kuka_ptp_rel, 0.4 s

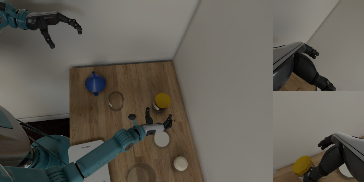R joints 5 14 15 78 -3 -18 90, 539 -454 154, 85 27 -45, 30 -95 0, 91, tips 15 -6 124, 21 100 125, 4 100 125. L joints 29 10 -28 112 56 -51 65, 443 -64 457, -15 -98 -14, -99 15 2, 91, tips 15 6 124, 21 -100 126, 4 -100 125. Torso joints 571. Camera 202 -474 993, 39 18 -90, 59 -80 10

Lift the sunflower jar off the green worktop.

R: PTP_REL {A1 1.15, A2 -3.88, A3 5.20, A4 0.81, A5 8.59, A6 -0.58, A7 -14.27}
R: GRIP(90.6)
L: PTP_REL {A1 0.59, A2 0.65, A3 -0.54, A4 0.36, A5 -0.06, A6 0.39, A7 0.90}
SET_torso({t1 -26.2})
